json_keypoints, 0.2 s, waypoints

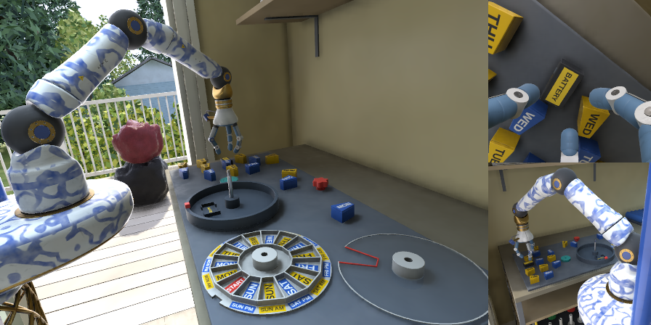R 611 81 70, 0 0 -100, 97 -23 0, 50, tips 0 -40 146, 26 15 147, -26 15 147. Base. Camera 44 -768 318, 57 77 -29, 78 -62 -10
{"arm": {"points": [611.0, 80.4, 190.0, 576.9, 88.9, 70.1, 644.8, 72.9, 69.9], "thumb": [0.0, -39.5, 146.4], "index": [25.6, 14.8, 147.4], "middle": [-25.6, 14.8, 147.4]}, "base": [0.0, 0.0, 0.000]}

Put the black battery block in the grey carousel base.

{"arm": {"points": [611.0, 80.3, 190.0, 582.3, 87.6, 70.1, 639.6, 74.1, 69.9], "thumb": [0.0, -39.4, 146.8], "index": [18.9, 10.7, 146.5], "middle": [-18.9, 10.7, 146.5]}}
